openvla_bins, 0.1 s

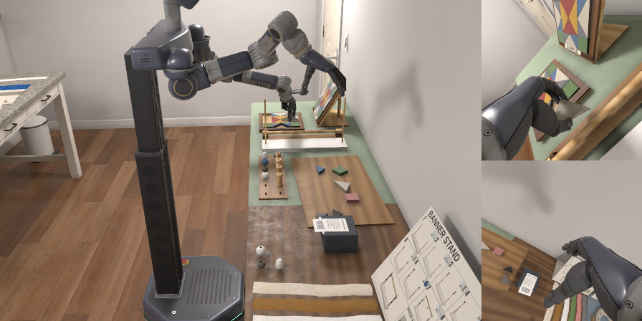R 251 -215 1428, 7 89 46, 99 -1 -14, 96, tips 15 -12 123, 21 106 124, 4 106 125, -13 107 122, -28 104 102. L 261 -227 2400, 4 89 45, -28 44 -85, 38, tips 15 -20 124, 24 -72 125, 6 -73 125, -10 -43 56, -22 -41 51. Base. Camera 1009, -4 -89 -46

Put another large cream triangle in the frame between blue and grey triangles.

128 128 128 128 128 128 255 128 128 128 128 128 128 128 128 128 128 128 128 128 128 128 118 125 148 127 115 122 60 128 128 128 128 128 128 128 128 128 128 128 128 128 128 128 128 128 128
